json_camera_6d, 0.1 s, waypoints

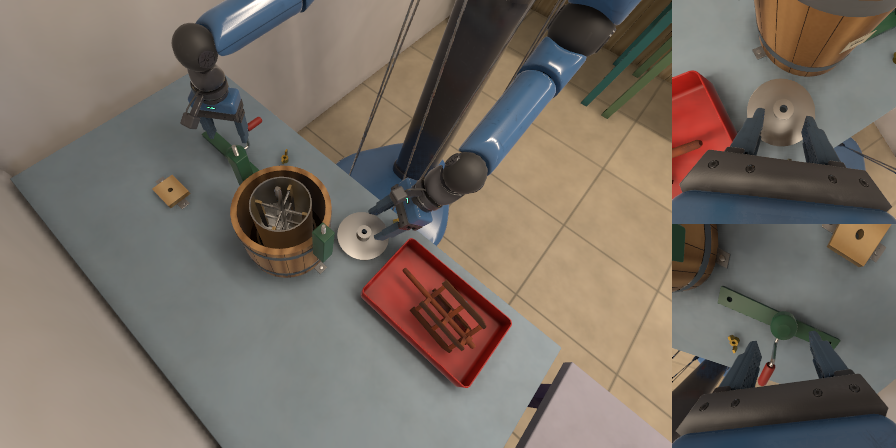R -256 -215 771, -5 42 91, -99 -14 1, 68. L 98 -2 741, -61 40 68, -15 -90 40, 54. Base. Camera 739, 5 -42 -91
{"right": {"position": [-0.256, -0.215, 0.771], "rotation": [-0.132, 0.899, -0.418, -0.990, -0.140, 0.012], "gripper": 0.068}, "left": {"position": [0.098, -0.002, 0.741], "rotation": [-0.779, -0.140, -0.611, -0.152, -0.904, 0.401], "gripper": 0.054}, "base": [0.000, 0.000, 0.000]}

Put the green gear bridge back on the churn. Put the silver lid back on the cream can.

{"right": {"position": [-0.257, -0.207, 0.791], "rotation": [-0.132, 0.897, -0.421, -0.990, -0.140, 0.010], "gripper": 0.068}, "left": {"position": [0.083, 0.009, 0.756], "rotation": [-0.779, -0.141, -0.610, -0.151, -0.903, 0.401], "gripper": 0.054}, "base": [0.000, 0.000, 0.000]}
